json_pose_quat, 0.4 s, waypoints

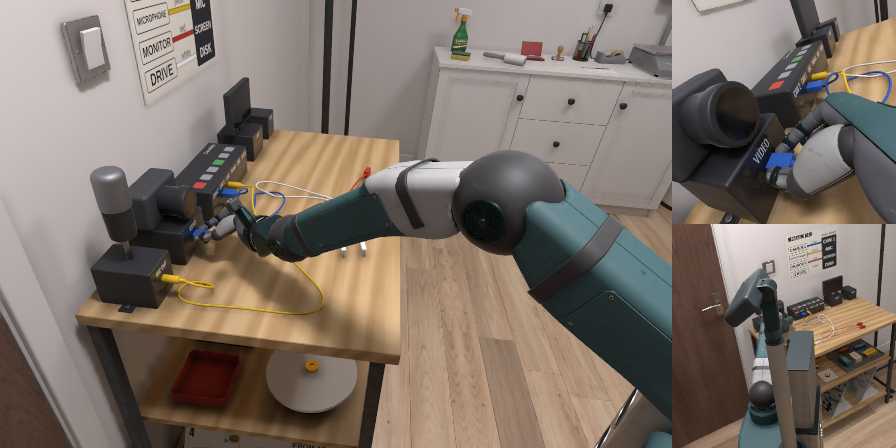R 124 -825 46, 61 -66 -44, -75 -66 -5, 5, tips 12 35 123, 15 65 126, 7 45 62. Base. Camera 438 -185 525, -61 -57 -55, -70 71 5
{"arm": {"position": [0.124, -0.825, 0.046], "rotation": [0.200, 0.768, -0.362, 0.489], "gripper": 0.005, "thumb": [0.012, 0.035, 0.123], "index": [0.015, 0.065, 0.126], "middle": [0.007, 0.045, 0.062]}, "base": [0.000, 0.000, 0.000]}

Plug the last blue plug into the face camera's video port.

{"arm": {"position": [0.135, -0.829, 0.045], "rotation": [0.198, 0.769, -0.359, 0.490], "gripper": 0.000, "thumb": [0.017, 0.055, 0.115], "index": [0.019, 0.040, 0.117]}, "base": [0.000, 0.000, -0.001]}
